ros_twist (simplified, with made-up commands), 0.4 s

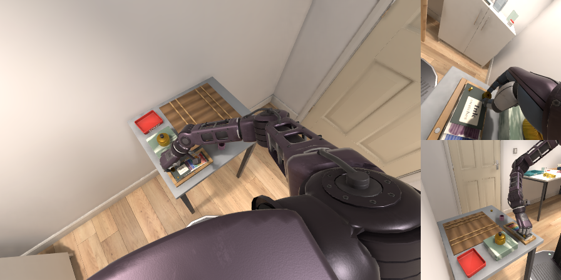R 401 22 825, 0 -1 -100, -4 100 -1, 5, tips 12 27 104, 13 53 105, 6 37 58, -8 34 52, -18 33 47. Base. Head -22 61. Camera 112 -27 1507, 46 -18 -87, -37 -93 0

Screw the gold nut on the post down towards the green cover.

twist: {linear: {x: -0.002, y: 0.004, z: 0.000}, angular: {x: -0.01, y: 0.01, z: -1.69}}
gripper: {position: 0.000}
thumb: {thumb_x: 0.006, thumb_y: 0.004, thumb_z: 0.000}
index: {index_x: 0.000, index_y: -0.004, index_z: -0.002}
middle: {middle_x: 0.000, middle_y: 0.000, middle_z: -0.004}
ring: {ring_x: 0.000, ring_y: 0.002, ring_z: -0.004}
little: {little_x: -0.001, little_y: 0.003, little_z: -0.002}
cmd_vel: {linear: {x: 0.000, y: 0.000}, angular: {z: 0.000}}
head: {pan: 0.00, tilt: 0.00}
